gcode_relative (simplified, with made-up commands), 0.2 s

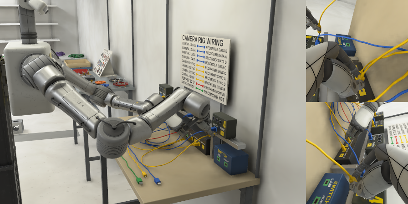R 732 -366 171, 64 -3 -77, 8 100 3, 1, tips 17 39 134, 21 63 136, 7 49 67, -11 47 60. L 734 -131 65, 64 2 -77, -4 100 -1, 1, tips 17 -39 133, 17 -62 135, 7 -49 68, -11 -47 60. Base. Camera 57 -1441 652, 35 90 -27, 93 -36 0

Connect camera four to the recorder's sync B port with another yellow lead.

T1 G91 G1 X9.4 Y-0.5 Z-0.4 A0.0 B0.1 C1.4 S0.0
T1 M100 (thumb) 0.0 -1.9 0.9
T1 M100 (index) -0.7 2.1 0.2
T2 G91 G1 X9.1 Y-0.4 Z-15.5 A0.0 B0.1 C-1.5 S0.6
